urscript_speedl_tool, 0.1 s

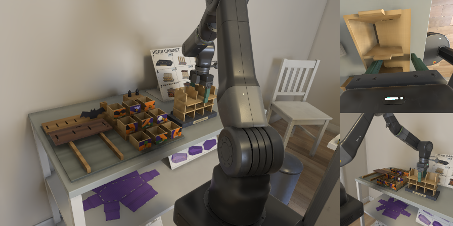R 167 424 1024, 0 100 -1, 62 -1 -78, 82. Base. Camera 547, 3 45 89, 100 -7 0

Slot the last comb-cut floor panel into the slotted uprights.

speedl(in_tool([0.006, 0.000, -0.040, 0.00, 0.00, 0.00]), a=5)
rq_move(49)
set_base([0.000, 0.000, 0.00])
